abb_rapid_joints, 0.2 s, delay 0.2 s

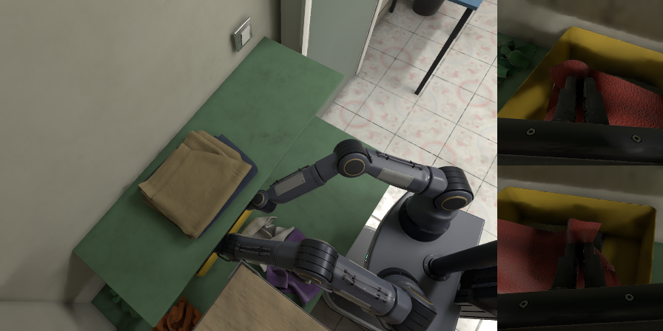R joints -22 77 14 54 62 -29 -83, 762 133 931, 88 20 -44, 22 -97 0, 7. L joints -9 59 -29 73 9 -15 -2, 778 298 931, 88 17 -44, 19 -98 0, 8. Torso joints 501. Base. Camera 374 346 2070, 26 -31 -91, -88 -47 -10
T_ROB_R: MoveAbsJ [-21.6,77.0,13.8,53.5,62.1,-29.4,-82.9], vmax, fine, tool0;
T_ROB_R: g_MoveTo 7.4;
T_ROB_L: MoveAbsJ [-9.4,58.8,-29.2,73.3,8.7,-15.0,-2.0], vmax, fine, tool0;
T_ROB_L: g_MoveTo 7.8;
Set_torso [501.2];
Set_base [0.0,0.0,0.0];

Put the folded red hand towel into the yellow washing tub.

T_ROB_R: MoveAbsJ [-20.5,81.7,18.4,45.1,84.3,-31.4,-108.2], vmax, fine, tool0;
T_ROB_R: g_MoveTo 6.6;
T_ROB_L: MoveAbsJ [-6.9,61.6,-28.1,66.8,8.3,-2.2,-2.5], vmax, fine, tool0;
T_ROB_L: g_MoveTo 7.4;
